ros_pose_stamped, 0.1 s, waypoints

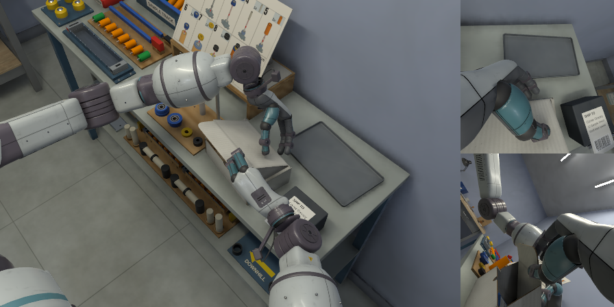R 678 -82 1023, 46 79 -40, -26 55 79, 20, tips 24 38 153, 30 79 155, 6 77 154. L 824 -71 960, -53 -56 -64, -80 9 59, 72, tips 21 -12 153, 30 -104 155, 6 -104 155. Base. Camera 236 -541 1895, 41 46 -79, 75 -67 0
right_pose: {position: {x: 0.6777, y: -0.0819, z: 1.0228}, orientation: {x: -0.001, y: 0.836, z: 0.474, w: 0.276}}
right_gripper: {position: 0.0201}
right_thumb: {thumb_x: 0.0238, thumb_y: 0.0375, thumb_z: 0.1534}
right_index: {index_x: 0.0295, index_y: 0.0789, index_z: 0.1552}
right_middle: {middle_x: 0.0061, middle_y: 0.0771, middle_z: 0.1542}
left_pose: {position: {x: 0.8236, y: -0.0711, z: 0.9604}, orientation: {x: 0.675, y: -0.603, z: -0.011, w: 0.425}}
left_gripper: {position: 0.0721}
left_thumb: {thumb_x: 0.0213, thumb_y: -0.0115, thumb_z: 0.1527}
left_index: {index_x: 0.0300, index_y: -0.1039, index_z: 0.1546}
left_middle: {middle_x: 0.0056, middle_y: -0.1042, middle_z: 0.1545}
base: {forward: 0.0000, left: 0.0000, turn_left: 0.000}

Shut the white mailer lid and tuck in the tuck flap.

right_pose: {position: {x: 0.6759, y: -0.0799, z: 1.0099}, orientation: {x: -0.131, y: 0.827, z: 0.428, w: 0.341}}
right_gripper: {position: 0.0064}
right_thumb: {thumb_x: 0.0198, thumb_y: 0.0395, thumb_z: 0.1531}
right_index: {index_x: 0.0299, index_y: 0.0761, index_z: 0.1540}
left_pose: {position: {x: 0.8237, y: -0.0709, z: 0.9609}, orientation: {x: 0.675, y: -0.603, z: -0.009, w: 0.425}}
left_gripper: {position: 0.0729}
left_thumb: {thumb_x: 0.0212, thumb_y: -0.0118, thumb_z: 0.1533}
left_index: {index_x: 0.0299, index_y: -0.1041, index_z: 0.1546}
left_middle: {middle_x: 0.0058, middle_y: -0.1037, middle_z: 0.1546}
base: {forward: 0.0005, left: -0.0003, turn_left: 0.000}
